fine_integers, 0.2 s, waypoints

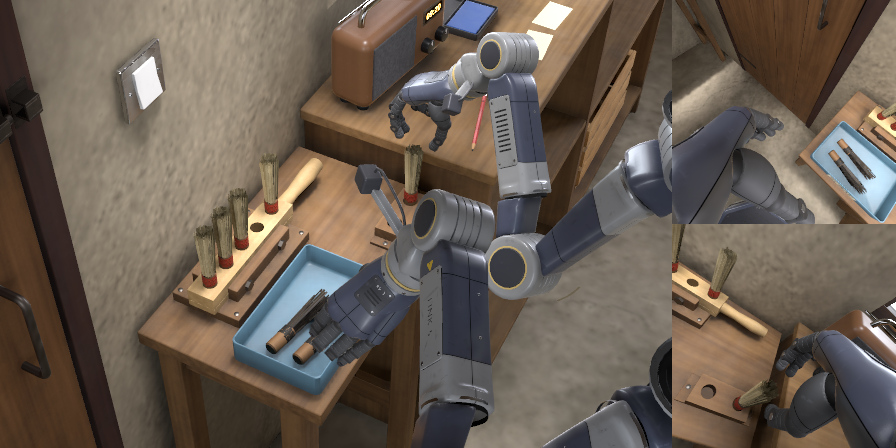R 476 -402 172, 6 -2 -100, 94 -34 6, 43, tips 15 18 124, 24 76 125, 6 75 125, -10 40 66, -22 39 59. L 471 62 286, 15 -56 -81, -61 -70 37, 96, tips 15 12 123, 21 -106 124, 4 -106 125, -13 -107 122, -28 -104 102. Camera 291 884 1264, 17 -69 -71, -97 -24 0
47611,-40241,17194,25294,17738,573,4264,1491,1794,12373,2391,7566,12492,638,7550,12498,-981,4002,6595,-2166,3942,5906,47132,6162,28620,24572,-7888,4441,9600,1501,1198,12309,2112,-10569,12423,399,-10623,12529,-1256,-10686,12156,-2816,-10439,10221

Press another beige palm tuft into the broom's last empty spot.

48097,-40119,13194,25714,18062,5,2211,1491,2894,12373,2391,6466,12492,637,6413,12499,-984,3996,6559,-2142,3940,5845,47202,6184,28665,24569,-7893,4447,9600,1500,1198,12309,2112,-10569,12423,399,-10623,12529,-1256,-10686,12156,-2816,-10439,10221
